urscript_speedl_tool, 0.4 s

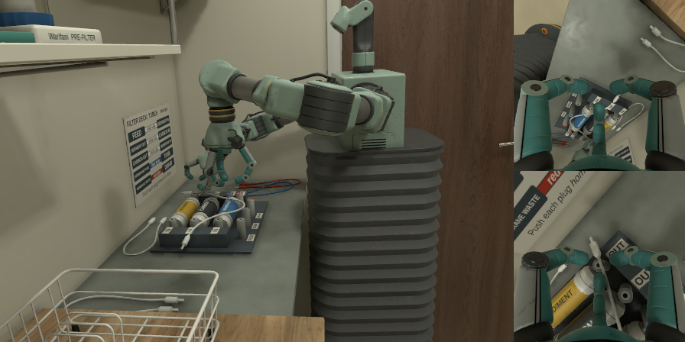R -243 439 1477, -59 72 37, 80 57 17, 32, tips 0 -25 133, 21 12 133, -21 12 133. L -86 298 975, 0 100 0, -61 0 -79, 32, tips 0 24 133, 21 -12 133, -21 -12 133. Base. Camera 552, -2 27 96, 100 6 0

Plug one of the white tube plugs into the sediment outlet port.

speedl(in_tool([-0.001, 0.014, -0.005, 0.00, 0.12, -0.70]), a=5) # right
rq_move(196) # right
set_thumb([0.000, 0.000, 0.000]) # right
set_index([0.000, 0.000, 0.000]) # right
set_middle([0.000, 0.000, 0.000]) # right
speedl(in_tool([0.000, 0.000, 0.000, 0.00, 0.00, 0.00]), a=5) # left
rq_move(197) # left
set_thumb([0.000, 0.000, 0.000]) # left
set_index([0.000, 0.000, 0.000]) # left
set_middle([0.000, 0.000, 0.000]) # left
set_base([0.000, 0.000, 0.000])
